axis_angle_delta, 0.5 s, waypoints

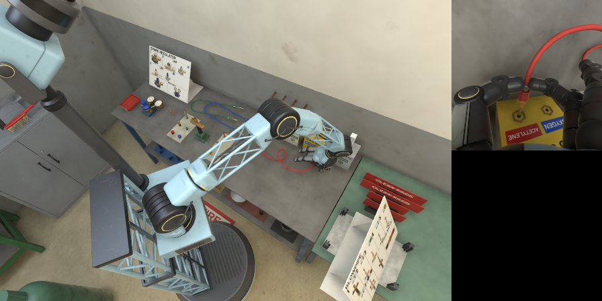R 790 158 44, -21 30 -93, -64 68 36, 3, tips 0 -15 158, 30 95 177, 0 11 160, -30 93 177. Base. Camera 278 -404 1344, 6 55 -84, 94 -32 -15

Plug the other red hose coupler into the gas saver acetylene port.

position: 1.2 0.7 0.0; gripper: 0.0; thumb: 0.0 2.0 -1.4; index: 0.0 0.0 0.0; middle: 0.0 -3.3 -2.5; ring: 0.0 0.0 0.0
base: 0.0 0.0 0.0
